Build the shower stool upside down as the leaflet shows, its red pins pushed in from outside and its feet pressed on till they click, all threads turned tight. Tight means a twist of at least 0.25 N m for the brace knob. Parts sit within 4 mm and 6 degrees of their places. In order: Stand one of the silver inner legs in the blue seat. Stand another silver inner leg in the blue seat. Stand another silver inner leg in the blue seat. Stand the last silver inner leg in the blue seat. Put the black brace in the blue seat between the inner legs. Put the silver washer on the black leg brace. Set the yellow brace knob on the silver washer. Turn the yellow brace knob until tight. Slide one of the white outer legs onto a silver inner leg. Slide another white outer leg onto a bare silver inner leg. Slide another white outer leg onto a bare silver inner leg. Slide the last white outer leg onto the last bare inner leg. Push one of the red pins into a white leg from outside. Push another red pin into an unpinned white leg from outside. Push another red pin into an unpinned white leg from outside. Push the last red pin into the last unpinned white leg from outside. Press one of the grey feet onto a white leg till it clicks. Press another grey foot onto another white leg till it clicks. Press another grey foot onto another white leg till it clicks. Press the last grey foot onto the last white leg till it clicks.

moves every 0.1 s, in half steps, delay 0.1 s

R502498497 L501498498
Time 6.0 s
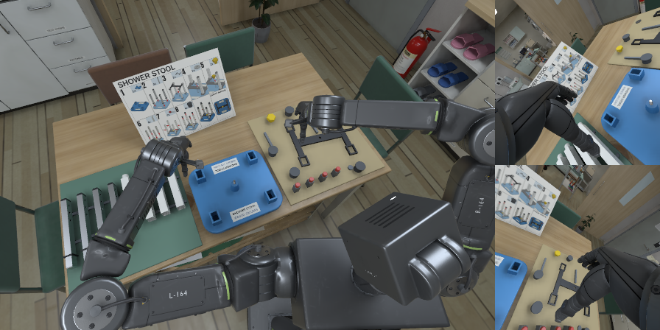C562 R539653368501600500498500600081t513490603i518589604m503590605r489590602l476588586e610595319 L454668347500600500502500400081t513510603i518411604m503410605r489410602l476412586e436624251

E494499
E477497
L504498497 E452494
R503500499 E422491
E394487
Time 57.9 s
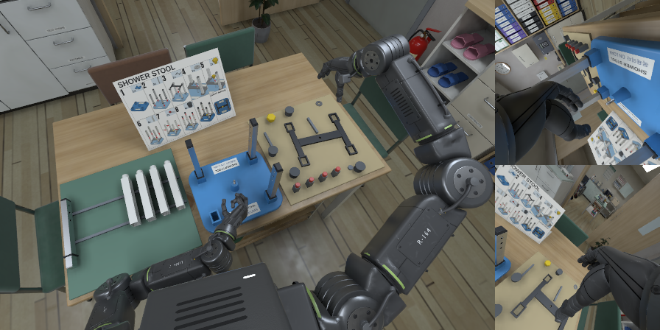C562 R558635389500600500461500592081t513490603i518589604m503590605r489590602l476588586e597613302 L481697326466537586407495465032t513483604i520439605m506439605r492466556l482467550e406694255

L362494502451494488500
L358496501453492489500
L356496498453492489500
L355498496455494489500
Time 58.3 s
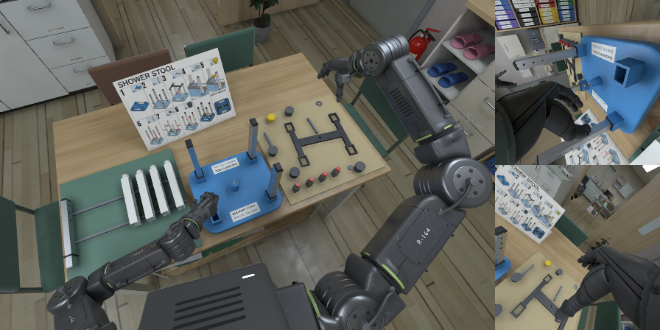C562 R558635389500600500461500592081t513490603i518589604m503590605r489590602l476588586e597613302 L457697326466561572407491464032t513483604i520439605m506439605r492466556l482467550e387681251

L355498494455494489500
L354502491459494490500
L354502489463492491500
L355502486467492490500
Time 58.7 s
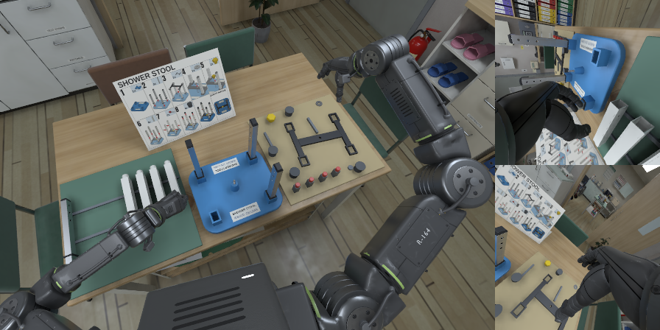C562 R558635389500600500461500592081t513490603i518589604m503590605r489590602l476588586e597613302 L433698324469578554408488464032t513483604i520439605m506439605r492466556l482467550e373663241

L356504482471494491500
L357506478475494492500
L360510474480496491500
L361512471483496492500
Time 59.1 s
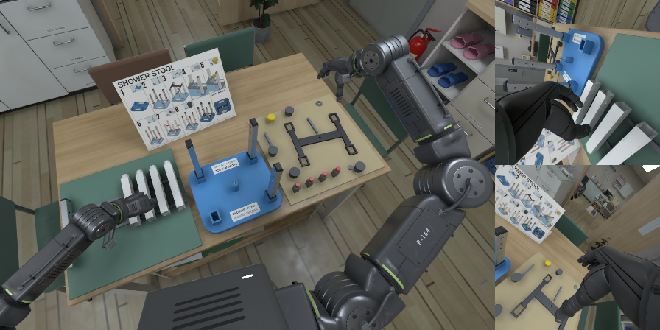C562 R558635389500600500461500592081t513490603i518589604m503590605r489590602l476588586e597613302 L411700321471586541408487463032t513483604i520439605m506439605r492466556l482467550e367653233

L362514467487496493500
L362516465492496492500
L365516463496496493500
L365518461498498491500
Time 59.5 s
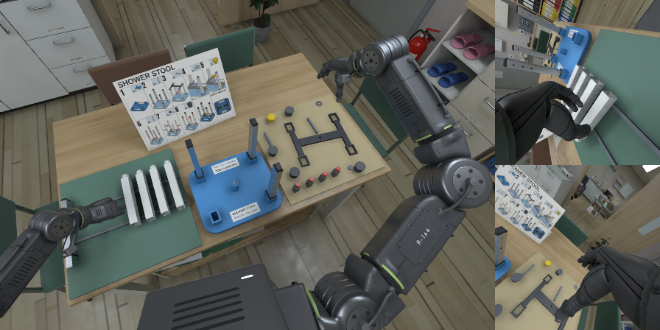C562 R558635389500600500461500592081t513490603i518589604m503590605r489590602l476588586e597613302 L388703315475591534408489462032t513483604i520439605m506439605r492466556l482467550e365644223

L366520459500498492500
L366524459502498492500
L368530458502498492500
L378536460502500490500
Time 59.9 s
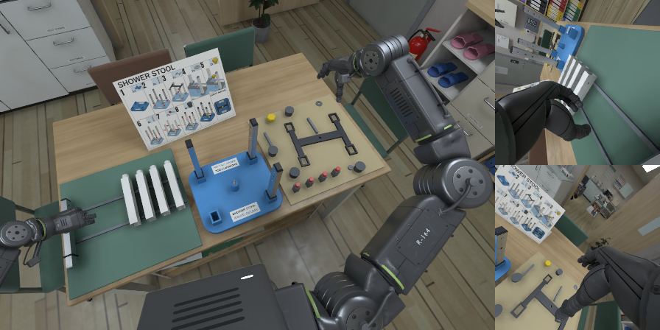C562 R558635389500600500461500592081t513490603i518589604m503590605r489590602l476588586e597613302 L361707308480592534408495461032t513483604i520439605m506439605r492466556l482467550e365641219

L392540463500500490500
L420542472498500491500
L449536481493498494500
L476526490
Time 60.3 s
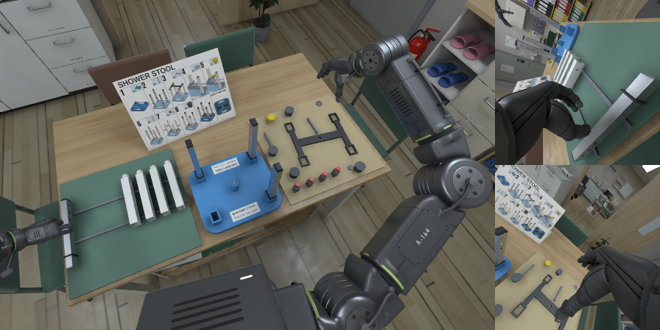C562 R558635389500600500461500592081t513490603i518589604m503590605r489590602l476588586e597613302 L346714303486593534408500461032t513483604i520439605m506439605r492466556l482467550e366647223

L493514496494500499500
L500506498
hold
hold
